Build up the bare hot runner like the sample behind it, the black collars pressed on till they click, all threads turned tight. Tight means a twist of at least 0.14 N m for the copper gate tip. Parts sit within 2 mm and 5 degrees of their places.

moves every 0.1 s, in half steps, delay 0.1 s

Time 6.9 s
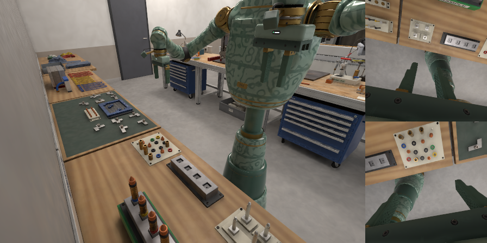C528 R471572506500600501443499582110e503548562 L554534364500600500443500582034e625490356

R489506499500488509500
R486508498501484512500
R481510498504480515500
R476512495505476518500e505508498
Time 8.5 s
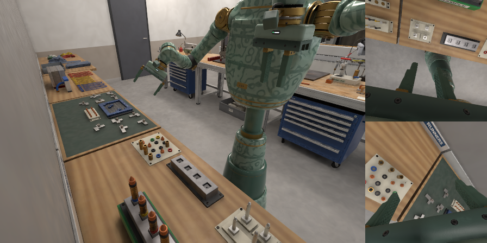C528 R448576487437575481424435497110e513560558 L554534364500600500443500582034e625490356

R494456433515444562500e523516502
R491442438527442574500e514506509
R487426448542440590500e500490520
R490418456557438604500e483472532
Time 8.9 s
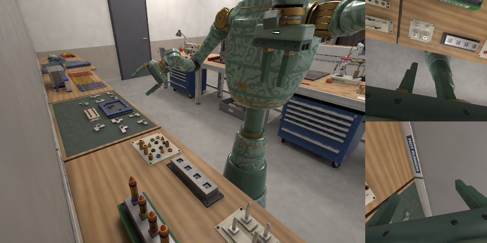C528 R446567472422546458469413462110e517562559 L554534364500600500443500582034e625490356

R502420459572438615500e472460540
R519432460579440623500
R543454460582438627500
R564480462581436624500
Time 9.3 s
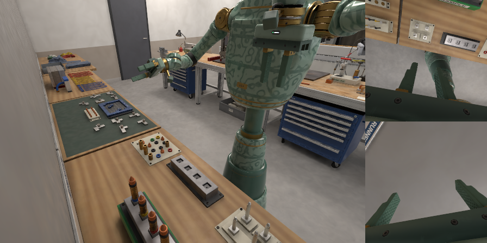C528 R446551463425508434556456430110e512555566 L554534364500600500443500582034e625490356

R580496462573434618500
R589492460556430601500
R598474455537428581500
R604452454522426561500
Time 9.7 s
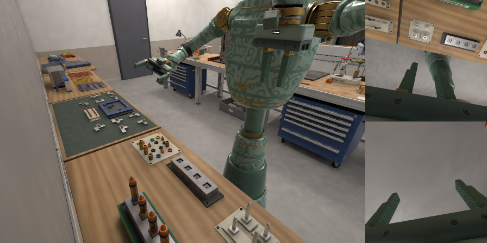C528 R463549454463501407581550469110e505542573 L554534364500600500443500582034e625490356

R604444462519428549500e457450478
R600452480521430545500e456442477
R590466502523434544500e463442480
R574480521528440544500e468444483
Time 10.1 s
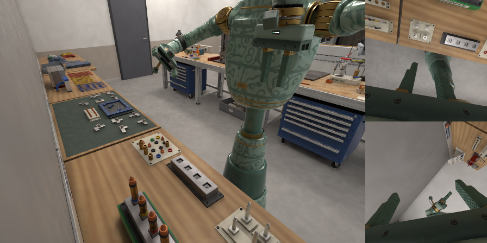C528 R484539446513512402557580518110e496531570 L554534364500600500443500582034e625490356

R556492535532446546500e472442485
R538502546533450547500e476442489
R518504557535456547500e481442489
R501506564536462546500e486444493
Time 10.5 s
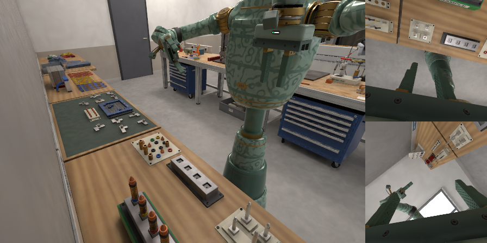C528 R497537453542543420515584552110e491519567 L554534364500600500443500582034e625490356

R486504567536468546500e489446495
R474500570537472544500e492446498
R464496572535476543500e496450500
R456490570533482542500e498454504
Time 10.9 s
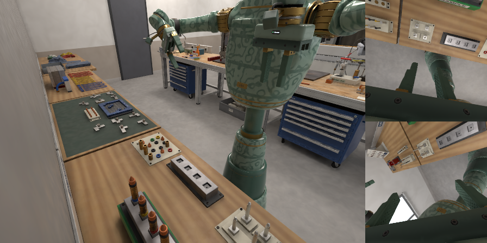C528 R494539469537578449469562572110e488506566 L554534364500600500443500582034e625490356

R453484566530484540500e499460502
R452480564530488536500e503464504
R454478560529492533500e503464504
R458478557526494530500e505466504
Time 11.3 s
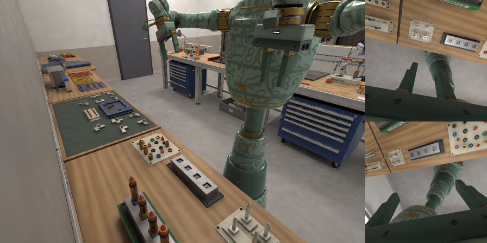C528 R485536481520593469449537578110e489500567 L554534364500600500443500582034e625490356

R464478554524496524500e506472507
R473482549523498517500e506476507
R481488546521502512500
R488494541518504508500
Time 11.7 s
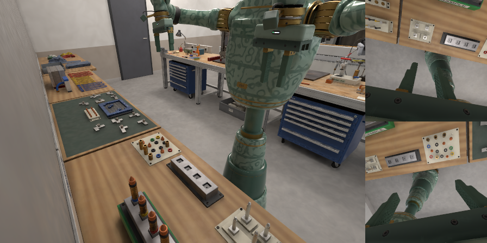C528 R478532493504599487441513580110e490494569 L554534364500600500443500582034e625490356

R494498532515502505500
R499498526511502501500
R499498515506502501500
R501500507
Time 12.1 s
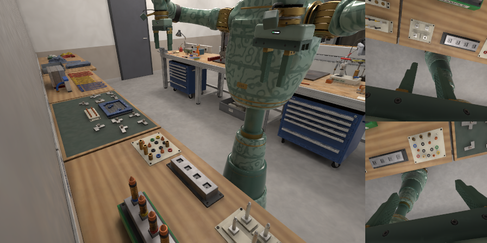C528 R476531500500600498443502582110e491492570 L554534364500600500443500582034e625490356

R501500503502500501500
hold
hold
R502500501 L502502501
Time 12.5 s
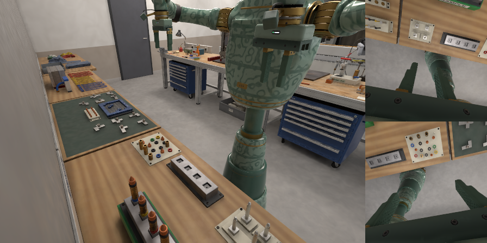C528 R476531501500600500443500582110e491491570 L554534364500600500443500582034e625490356

R502506501 L502506501
R500512500e500508500 L500510500e498512499
R500518500e500516500 L500518500e497518501
R500524500e500524500 L500526500e500526500
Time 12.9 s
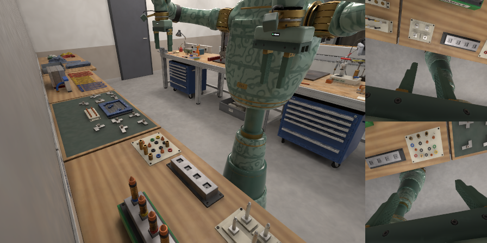C528 R476533501500600500443500582110e491492570 L554535364500600500443500582034e625491356

R500532500e500530500 L500530500e500530500
R502538501e500536500 L500536500e500534500
R502544501e500542500 L502544501e500540500
R500546500e498546499 L502548501e500544500
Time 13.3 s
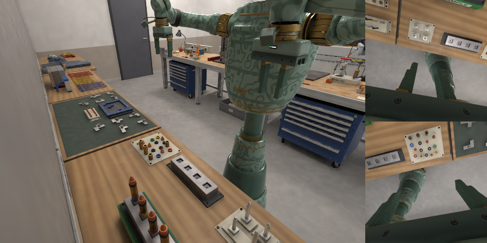C528 R476540501500600500443500582110e491499570 L554542364500600500443500582034e625498356

R500550500e498548499 L500552500e501546498
R499546502e498542499 L500544500e498542499
R499540502e500538500 L500538500e498538499
R502540501e498542499 L502542501e498540499
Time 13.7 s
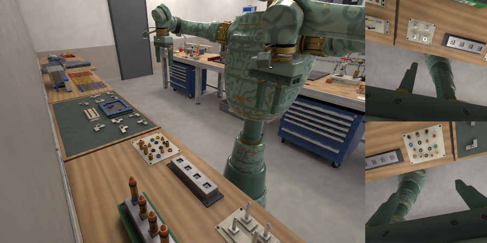C528 R476550501500600500443500582110e491508571 L554553364500600500443500582034e626507356

R502538501e498540499 L502540501e498540499
R500538500e498540499 L500538500e498538499
R500542500501500498500e498542499 L499540502e498540499
R500544500e496544498 L499544502e499544497
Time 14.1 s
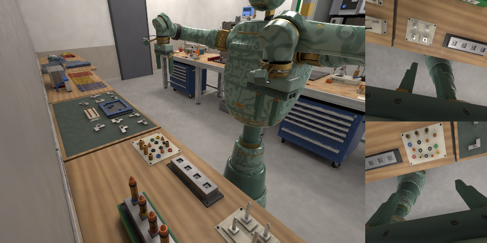C528 R476559501500600500443500582110e490517571 L554562363500600500443500582034e625516356

R500538500e498538499 L502538501e499538497
R502534501e499536502 L502534501e499536497
R502532501e499536502 L502532501e498534499
R502538501e497540501 L500538500e496540498
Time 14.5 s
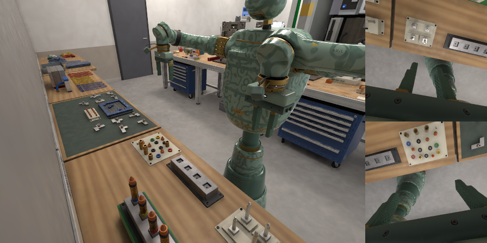C528 R476568501500600500443500582110e490526570 L554570364500600500443500582034e625525355

R500542500e497542501 L500542500e499542497
R500540500e497542501 L500540500e499540497
R500542500e497544501 L500542500e499540497
R500546500e496546500 L502546501e499544497
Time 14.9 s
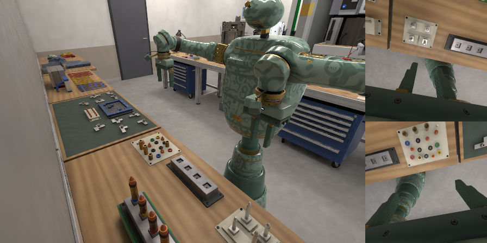C528 R476576501500600500443500582110e489535570 L553579364500600500443500582034e625533355

R500544500e496546500 L502544501e497544496
R500536500e497540501 L500536500e497540496
R502538501e497540501 L500538500e497540496
R502544501e496546500 L502544501e497544496
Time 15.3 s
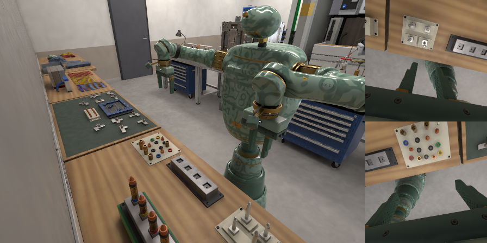C528 R476586501500600500443500582110e489544570 L553588364500600500443500582034e625542354

R500546500e496548500 L500546500501500498500e498546495
R500546500e496548500 L500546500e496548494
R500544500e496548500 L500546500e498546495
R502544501e496548500 L502544501e500546496
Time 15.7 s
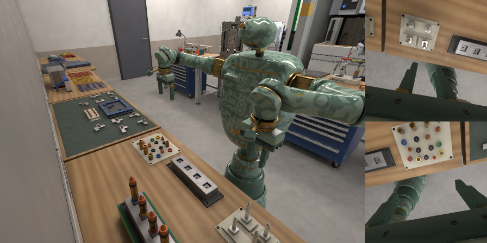C528 R476596501500600500443500582110e488554571 L553598363501600500443500582034e625552353

R502542501e494546499 L502542501e500546496
R500544500e494546499 L500544500e499546493
R500540500e496542500 L500540500e498540495
R500534500e496536500 L500534500e500536496
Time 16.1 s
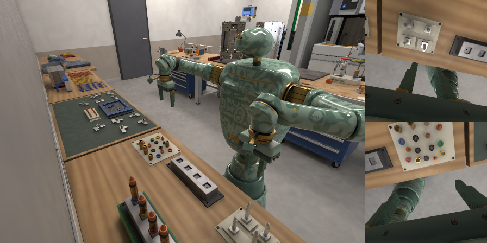C528 R476605501500600500443500582110e486564571 L553608363501600500443500582034e624562352

R501530503e496534500 L502530501e500534496
R502530501e496534500 L502530501e500532496
R502530501e496532500 L500530500e498532495
R500530500e496532500 L500530500e498532495
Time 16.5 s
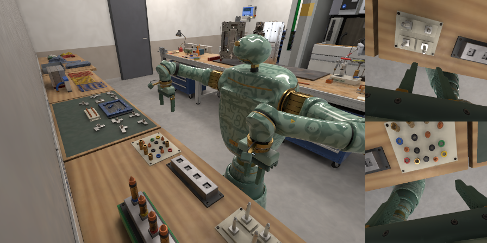C528 R476612501500600500443500582110e486572571 L554615363501600500443500582034e624570351

R500530500e496534500 L502530501e500532496
R500530500e496534500 L502530501e499530493
R502534501e496538500 L501532503e498536495
R502536501e496540500 L499536502e499540493
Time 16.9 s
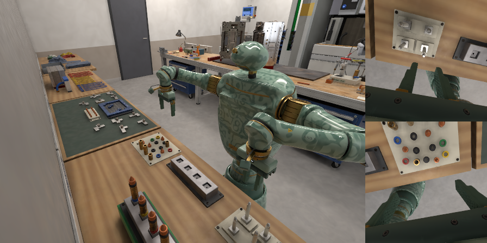C528 R476619501500600500443500582110e485579571 L554622363501600500443500582034e624576350

R502532501e496536500 L500532500e499534493
R502528501e494536499 L502528501e500534496
R501522503e494534499 L502522501e499530493
R501514503e496526500 L502514501e500524496
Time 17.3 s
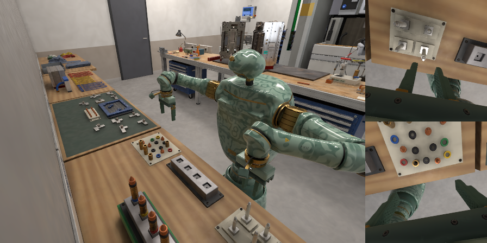C528 R476626501500600500443500582110e484587571 L554629364501600500443500582034e624584348

R502508501e498514499 L502506501
L502500501499500502500
R502500501
hold
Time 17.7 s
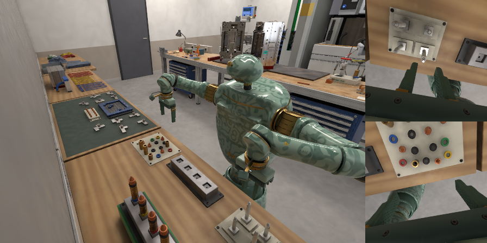C528 R476628501500600500443500582110e483591571 L554630364500600500443500582034e624587348

hold
hold
E504496
E520482
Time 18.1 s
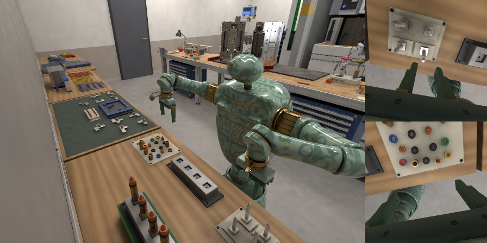C528 R476628501500600500443500582110e483591571 L554631364500600500443500582034e624587348

E537466
E542461
hold
hold
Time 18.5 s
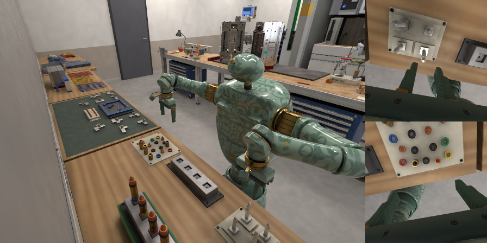C528 R476628501500600500443500582110e483591571 L554631364500600500443500582034e624587348

hold
hold
hold
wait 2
L503516499
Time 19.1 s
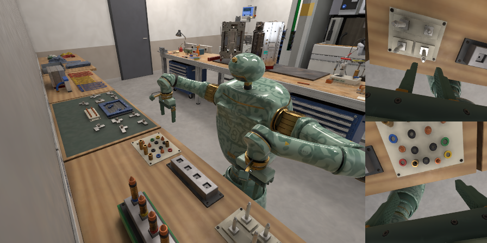C528 R476628501500600500443500582110e483591570 L554631364500600500443500582034e624587348

L506534499
L510554500
L511568498
L508570498
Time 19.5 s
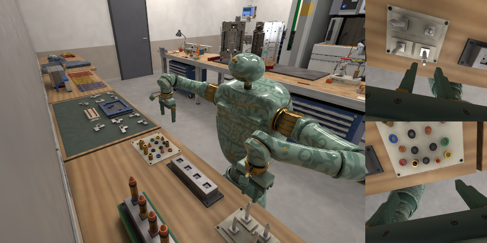C528 R476628501500600500443500582110e483591570 L555639363500600500443500582034e626592348

L504564501
L502552501
L500538500
L500522500
